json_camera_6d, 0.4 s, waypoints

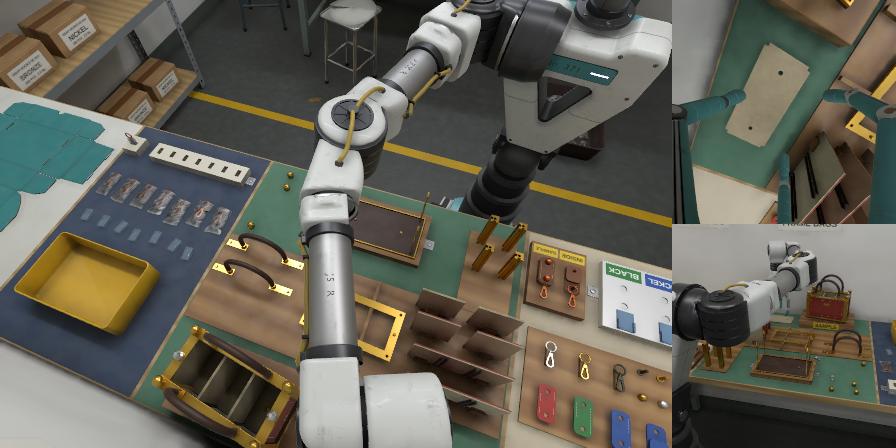R 78 330 593, 4 51 86, 39 -80 45, 110, tips 0 -61 200, 53 31 199, -53 31 199. Base. Camera 740, -4 -52 -86
{"arm": {"position": [0.078, 0.330, 0.593], "rotation": [-0.919, -0.321, 0.230, 0.393, -0.800, 0.453], "gripper": 0.110, "thumb": [0.000, -0.061, 0.200], "index": [0.053, 0.031, 0.199], "middle": [-0.053, 0.031, 0.199]}, "base": [0.000, 0.000, 0.000]}

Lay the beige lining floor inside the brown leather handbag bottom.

{"arm": {"position": [0.080, 0.358, 0.606], "rotation": [-0.918, -0.324, 0.231, 0.396, -0.796, 0.458], "gripper": 0.110, "thumb": [0.000, -0.061, 0.200], "index": [0.054, 0.031, 0.200], "middle": [-0.053, 0.030, 0.200]}, "base": [0.000, 0.000, 0.000]}
